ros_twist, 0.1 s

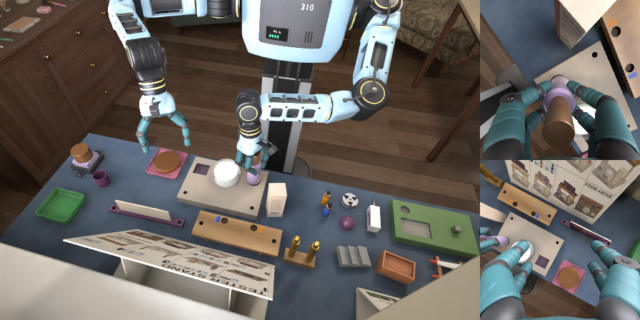R 524 -261 253, 32 17 -93, 46 -89 0, 89, tips 19 -53 131, 19 53 131, -19 53 131, -19 -53 131. L 437 -39 109, 8 12 -99, 85 -53 0, 19, tips 19 17 130, 19 -19 130, -19 -18 131, -19 17 130. Base. Camera 967 46 792, -61 -15 -77, -23 97 0

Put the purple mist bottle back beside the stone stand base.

right_twist: {linear: {x: 0.000, y: 0.000, z: 0.000}, angular: {x: 0.00, y: 0.00, z: 0.00}}
right_gripper: {position: 0.089}
right_thumb: {thumb_x: 0.000, thumb_y: 0.000, thumb_z: 0.000}
right_index: {index_x: 0.000, index_y: 0.000, index_z: 0.000}
right_middle: {middle_x: 0.000, middle_y: 0.000, middle_z: 0.000}
right_ring: {ring_x: 0.000, ring_y: 0.000, ring_z: 0.000}
left_twist: {linear: {x: 0.001, y: 0.000, z: -0.011}, angular: {x: 0.00, y: 0.00, z: 0.00}}
left_gripper: {position: 0.004}
left_thumb: {thumb_x: 0.000, thumb_y: 0.000, thumb_z: 0.000}
left_index: {index_x: 0.000, index_y: 0.000, index_z: 0.000}
left_middle: {middle_x: 0.000, middle_y: 0.000, middle_z: 0.000}
left_ring: {ring_x: 0.000, ring_y: 0.000, ring_z: 0.000}
cmd_vel: {linear: {x: 0.000, y: 0.000}, angular: {z: 0.00}}
